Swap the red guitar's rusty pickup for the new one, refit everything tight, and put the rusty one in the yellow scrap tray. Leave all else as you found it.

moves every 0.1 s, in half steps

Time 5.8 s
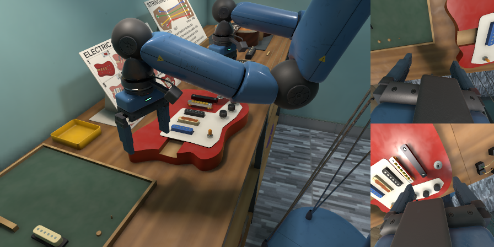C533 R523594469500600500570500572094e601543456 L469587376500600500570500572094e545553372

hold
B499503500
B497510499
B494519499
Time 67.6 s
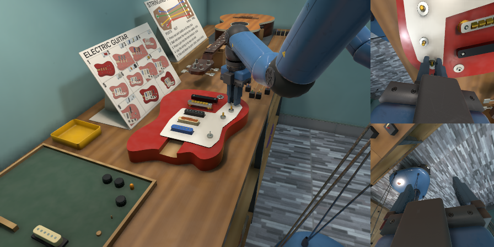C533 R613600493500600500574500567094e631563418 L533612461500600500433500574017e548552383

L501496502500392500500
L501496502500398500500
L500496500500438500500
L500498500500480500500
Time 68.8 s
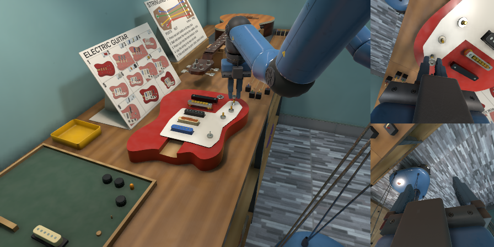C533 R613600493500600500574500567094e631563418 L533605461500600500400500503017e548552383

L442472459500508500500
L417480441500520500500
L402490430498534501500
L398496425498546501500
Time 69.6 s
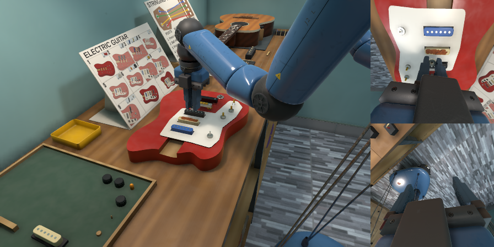C533 R613600493500600500574500567094e631563418 L493600433501600501420500560017e537557367

L396500426499566503500
L396500426498564501500
L397500428498564501500
L397500428501564502500
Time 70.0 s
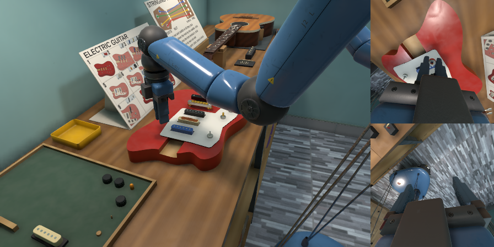C533 R613600493500600500574500567094e631563418 L470600416501600500458500591017e528555364

L399500427501564502500
L397500428499564503500
L397504428499564503500
L399514427500562500500
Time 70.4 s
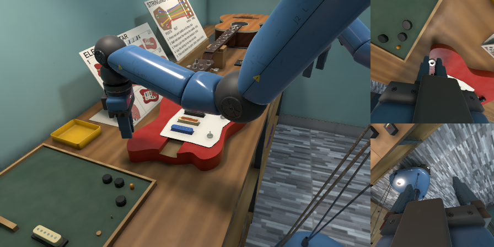C533 R613600493500600500574500567094e631563418 L448601400500600500506500600017e516551361

L405530431500554500500
L416556442499540503500
L433576454499528503500
L461576473499516503500
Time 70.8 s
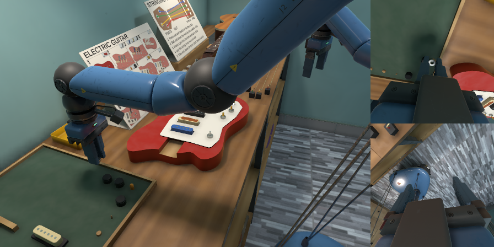C533 R613599493500600500574500567094e631563418 L429613386501600500537500593017e503544358

L484564492
L496544500
L501524502
L503510501
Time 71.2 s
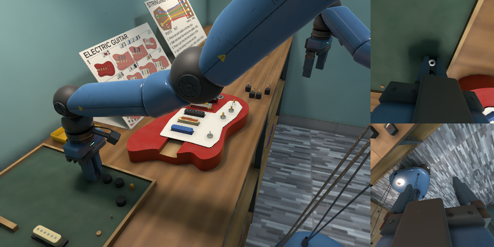C533 R613600493500600500574500567094e631563418 L427623385500600500540500592017e499540359

hold
hold
L501502502502500499514
L501502502502500499510
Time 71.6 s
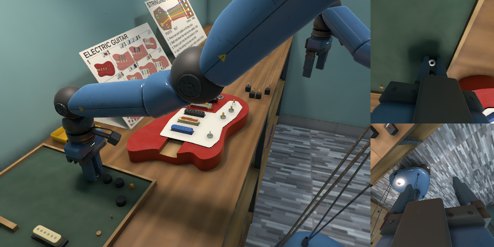C533 R613600493500600500574500567094e631563418 L427623385500600500540500592017e499540359

L500502500500500500500
L500502500
hold
hold
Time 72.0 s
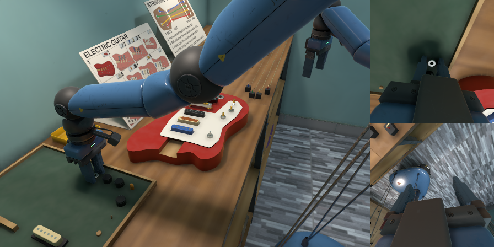C533 R613600493500600500574500567094e631563418 L427624385500600500540500592027e499540359

hold
hold
L500488500
L500474500
L505456502500504500500
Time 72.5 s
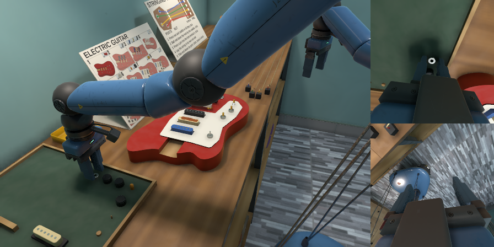C533 R613600493500600500574500567094e631563418 L427620385500600500540500592027e500541359

L512438508500510500500
L532428519500528500500
L552426533500548500500
L573440546499570498500
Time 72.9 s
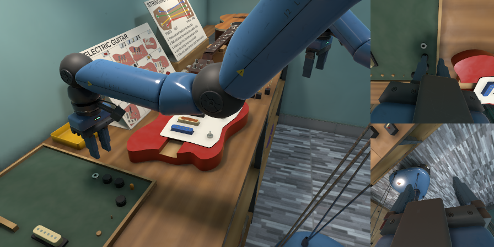C533 R613599493500600500574500567094e631563418 L436604391499600500563500577027e508547358

L585460554499590498500
L593480557499602498500
L595492558500606500500
L596498560500608500500
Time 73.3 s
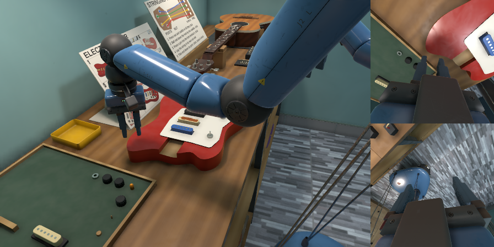C533 R613600493500600500574500567094e631563418 L456600403499600500599501511027e521554360

L596500560499608498500
L593500559499608498500
L593500559500608500500
L593500559500606500500
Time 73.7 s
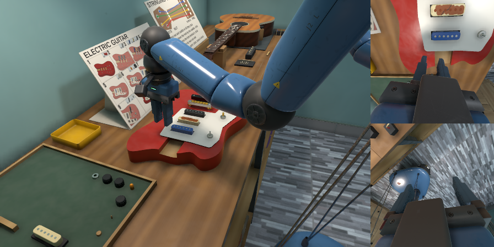C533 R613600493500600500574500567094e631563418 L477600417499600500575500434027e532557361

L595500558499606498500
L593500559501608497500
L593500559501608497500
L593500559500606500500
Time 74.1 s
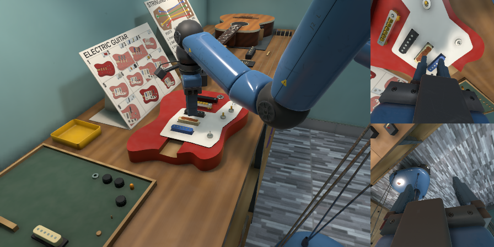C533 R613600493500600500574500567094e631563418 L498600430500600500502500400027e539558364

L593500559500606500500
L593500559502606499500
L593500557501602497500
L587502553499590498500
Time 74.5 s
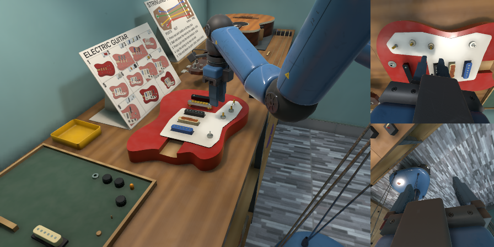C533 R613600493500600500574500567094e631563418 L518600443500600499430499429027e544558368

L578504548502572499500
L556510536502550499500
L532514519500530500500
L513510510502514499500
